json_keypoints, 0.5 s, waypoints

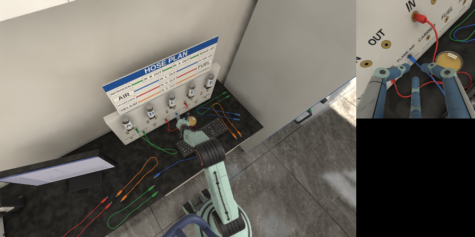R 627 -163 125, 71 -30 -64, -71 -30 -64, 28, tips 0 -22 147, 19 11 146, -19 11 147. Base. Camera 168 169 1216, 39 -26 -89, -54 -84 1
{"arm": {"points": [542.5, -126.6, 201.6, 644.1, -155.7, 139.9, 610.1, -169.8, 109.2], "thumb": [0.0, -22.4, 147.0], "index": [18.8, 10.9, 146.3], "middle": [-18.8, 10.9, 146.5]}, "base": [0.0, 0.0, 0.000]}

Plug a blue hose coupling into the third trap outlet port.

{"arm": {"points": [502.4, -79.9, 228.9, 578.1, -67.6, 133.5, 546.1, -98.9, 116.2], "thumb": [0.0, -22.4, 146.9], "index": [18.9, 11.0, 146.3], "middle": [-18.5, 10.5, 146.1]}, "base": [0.1, 0.0, 0.000]}
